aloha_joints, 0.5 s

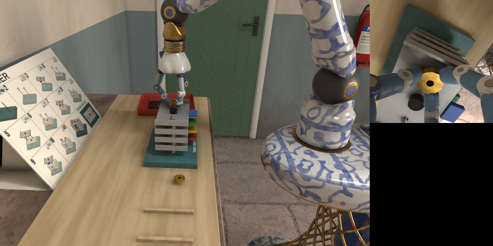R joints -22 22 -35 102 14 60 165, 497 -46 157, 0 0 -100, -100 5 0, 22, tips 0 -20 146, 16 10 145, -17 10 146. Torso joints 527. Base. Camera 440 758 487, 3 -89 -45, -100 -4 2
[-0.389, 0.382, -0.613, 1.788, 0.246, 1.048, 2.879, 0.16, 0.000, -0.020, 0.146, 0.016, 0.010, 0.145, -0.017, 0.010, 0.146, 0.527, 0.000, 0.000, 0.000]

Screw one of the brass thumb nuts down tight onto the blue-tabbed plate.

[-0.387, 0.372, -0.608, 1.773, 0.234, 1.068, 2.852, 0.06, 0.000, -0.019, 0.146, 0.015, 0.010, 0.146, -0.016, 0.010, 0.146, 0.527, 0.000, 0.000, 0.000]
